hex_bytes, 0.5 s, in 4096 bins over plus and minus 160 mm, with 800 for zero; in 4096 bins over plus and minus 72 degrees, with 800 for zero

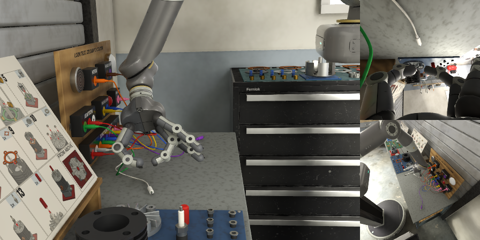R -87 334 906, 10 75 -66, 99 -12 1, 18, tips 0 -21 158, 30 125 157, 0 20 160, -30 124 157. Base. Camera 411, -1 24 97, 100 3 0

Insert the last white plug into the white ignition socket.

9EA7D49598057FE809E20800800800800800800800800800800800800800800800
